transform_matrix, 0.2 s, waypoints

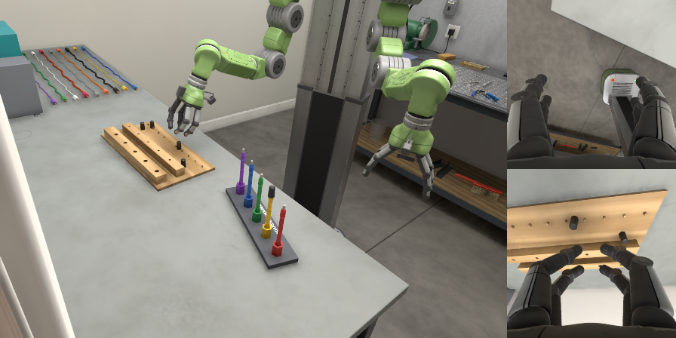R 483 -305 107, 40 -15 -90, 37 93 1, 26, tips 18 -21 147, 18 21 146, -18 20 146, -18 -20 146. L 451 376 178, 0 0 -100, 0 -100 0, 126, tips 18 74 147, 18 -74 147, -18 -74 147, -18 74 147. Base. Camera 1311 424 670, -74 -39 -54, -51 86 8
right matrix: -0.839 0.371 0.397 0.483 0.337 0.929 -0.153 -0.305 -0.426 0.005 -0.905 0.107; gripper: 0.026; thumb: 0.018 -0.021 0.147; index: 0.018 0.021 0.146; middle: -0.018 0.020 0.146; ring: -0.018 -0.020 0.146
left matrix: 1.000 0.000 -0.002 0.451 0.000 -1.000 0.000 0.376 -0.002 0.000 -1.000 0.178; gripper: 0.126; thumb: 0.018 0.074 0.147; index: 0.018 -0.074 0.147; middle: -0.018 -0.074 0.147; ring: -0.018 0.074 0.147
base: 0.000 0.000 0.000

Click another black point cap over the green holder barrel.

right matrix: -0.842 0.378 0.386 0.471 0.342 0.926 -0.162 -0.330 -0.418 -0.004 -0.908 0.086; index: 0.018 0.021 0.147
left matrix: 1.000 0.000 -0.002 0.452 0.000 -1.000 0.000 0.376 -0.002 0.000 -1.000 0.178
